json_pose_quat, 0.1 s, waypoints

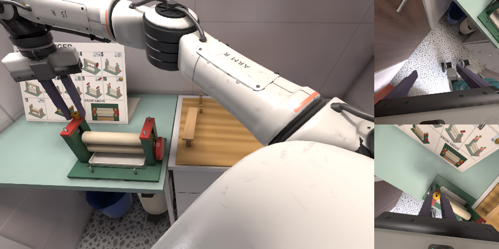R 611 -124 1042, 0 0 -100, -44 -90 0, 24. L 335 286 1176, 0 0 -100, 0 -100 0, 128. Base. Head -48 42. Camera 126 -62 1334, 50 -55 -67, -74 -67 0
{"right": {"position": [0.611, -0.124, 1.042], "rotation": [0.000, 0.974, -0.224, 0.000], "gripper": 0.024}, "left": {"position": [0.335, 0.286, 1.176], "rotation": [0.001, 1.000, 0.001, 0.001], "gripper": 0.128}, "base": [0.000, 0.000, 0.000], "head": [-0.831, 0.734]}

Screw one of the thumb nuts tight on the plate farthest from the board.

{"right": {"position": [0.612, -0.124, 1.042], "rotation": [0.000, 0.885, -0.465, 0.000], "gripper": 0.012}, "left": {"position": [0.335, 0.286, 1.177]}, "base": [0.000, 0.000, -0.001], "head": [-0.821, 0.735]}
